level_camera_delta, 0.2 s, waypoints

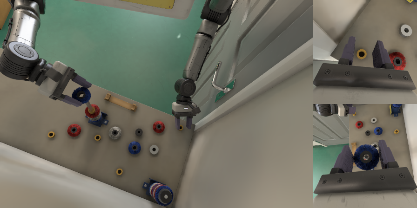R -158 546 227, 80 55 -25, -30 0 -96, 55. L 227 785 197, 6 54 -84, -100 -1 -8, 40. Base. Camera 841, 13 93 35, 99 -13 0

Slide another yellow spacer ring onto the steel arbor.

R501500500500499500497 L501500499500500500500 B500500500
